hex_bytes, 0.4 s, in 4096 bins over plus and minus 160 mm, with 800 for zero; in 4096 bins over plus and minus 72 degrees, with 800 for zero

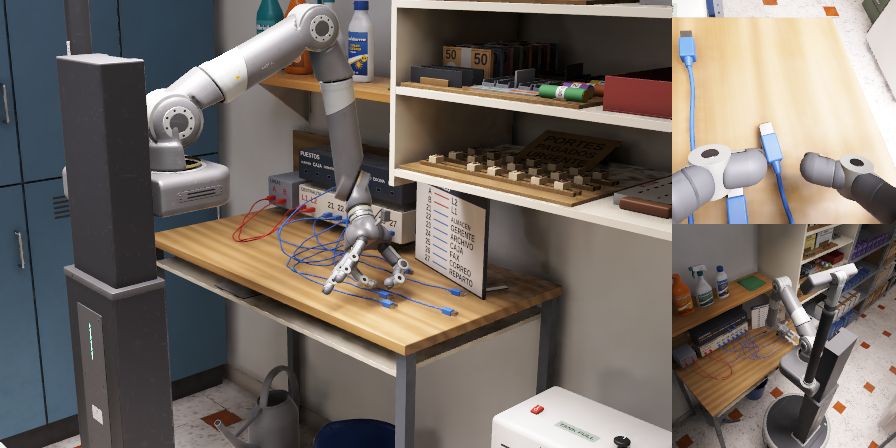R 103 701 1927, 23 70 -68, -88 -14 -45, 22, tips 0 -24 158, 30 122 159, 0 21 160, -30 125 157. Camera 1544, 0 27 96, 100 0 0

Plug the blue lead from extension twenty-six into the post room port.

7607C391783880E7C5DAB800800800800800800800800800800800800
